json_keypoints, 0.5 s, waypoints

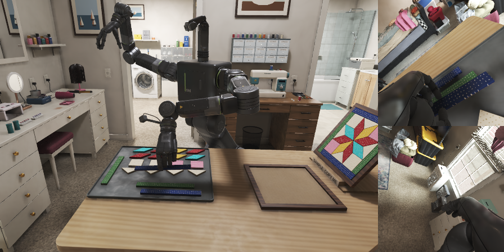R 344 -395 474, 0 0 -100, 100 0 0, 96, tips 15 -12 123, 21 106 124, 4 106 125, -13 107 122, -28 104 102. L 556 263 56, 0 0 -100, -76 -65 -1, 9, tips 17 -29 107, 18 -63 108, 6 -44 66, -9 -41 59, -21 -40 53. Base. Camera 1059 851 514, -69 -63 -35, -67 74 1
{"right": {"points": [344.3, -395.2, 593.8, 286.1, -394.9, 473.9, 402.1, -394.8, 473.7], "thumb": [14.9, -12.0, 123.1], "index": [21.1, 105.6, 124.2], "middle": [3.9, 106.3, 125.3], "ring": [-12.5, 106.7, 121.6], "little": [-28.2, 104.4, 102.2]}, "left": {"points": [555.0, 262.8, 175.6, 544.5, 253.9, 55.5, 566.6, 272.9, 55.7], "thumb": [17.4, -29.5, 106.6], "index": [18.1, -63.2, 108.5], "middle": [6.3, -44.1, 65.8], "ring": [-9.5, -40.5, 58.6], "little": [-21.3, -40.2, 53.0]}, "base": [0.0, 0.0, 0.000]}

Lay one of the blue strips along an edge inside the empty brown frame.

{"right": {"points": [343.9, -394.6, 593.7, 285.7, -394.4, 473.9, 401.7, -394.4, 473.6]}, "left": {"points": [470.3, 353.9, 188.8, 462.7, 347.9, 68.8, 477.9, 360.9, 68.8], "thumb": [17.4, -32.7, 105.3], "index": [18.3, -59.0, 106.6], "middle": [6.3, -44.3, 64.6], "ring": [-10.5, -41.7, 57.4], "little": [-21.0, -40.2, 53.1]}, "base": [-0.1, 0.1, 0.000]}
